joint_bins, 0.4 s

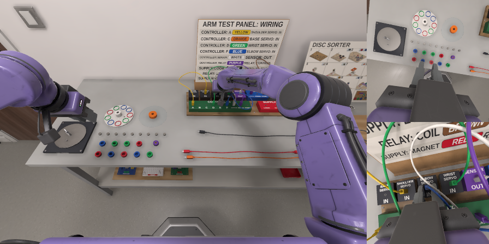R joints 113 3 17 58 -33 -30 39, 754 -186 61, 56 -1 -83, -1 -100 0, 21. L joints 169 76 35 132 -50 -100 80, 422 291 244, 37 0 -93, 0 -100 0, 21. Torso joints 686. Head 0 52. Camera 126 0 595, 62 0 -78, 0 -100 0

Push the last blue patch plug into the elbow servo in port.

151 131 125 156 127 131 131 56 128 129 128 128 128 127 128 57 128 128 128
